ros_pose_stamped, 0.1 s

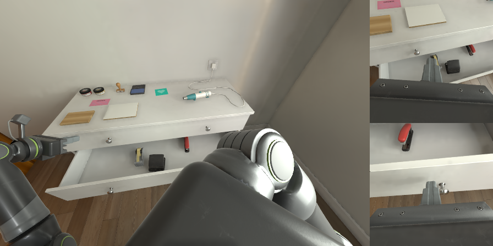R 146 -431 121, 54 -54 -64, -70 -71 0, 0. L 635 -56 490, 34 -69 -64, -90 -44 0, 0. Camera 100 -67 884, 41 -57 -71, -81 -58 0
right_pose: {position: {x: 0.1455, y: -0.4310, z: 0.1213}, orientation: {x: 0.838, y: -0.346, z: 0.390, w: 0.160}}
right_gripper: {position: 0.0000}
left_pose: {position: {x: 0.6347, y: -0.0556, z: 0.4899}, orientation: {x: 0.767, y: -0.480, z: 0.362, w: 0.225}}
left_gripper: {position: 0.0000}

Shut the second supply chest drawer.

right_pose: {position: {x: 0.1510, y: -0.4382, z: 0.1205}, orientation: {x: 0.837, y: -0.349, z: 0.389, w: 0.161}}
right_gripper: {position: 0.0001}
left_pose: {position: {x: 0.6349, y: -0.0559, z: 0.4898}, orientation: {x: 0.767, y: -0.480, z: 0.362, w: 0.225}}
